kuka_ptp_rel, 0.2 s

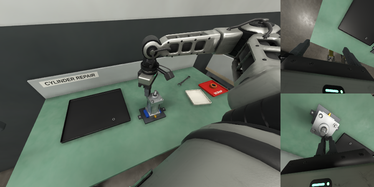R joints 107 65 -107 123 -85 85 25, 362 -252 157, 0 0 -100, -53 85 0, 12. L joints -32 133 36 112 123 -75 42, 395 257 253, 0 0 -100, 0 -100 0, 110. Torso joints 451. Base. Head -33 45. Camera 108 -44 476, 59 -39 -71, -54 -84 0

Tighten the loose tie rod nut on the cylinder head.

R: PTP_REL {A1 1.46, A2 0.10, A3 -1.76, A4 -0.25, A5 0.31, A6 -0.64, A7 23.61}
R: GRIP(0.0)
L: PTP_REL {A1 0.01, A2 0.05, A3 0.04, A4 -0.07, A5 0.07, A6 -0.06, A7 -0.02}
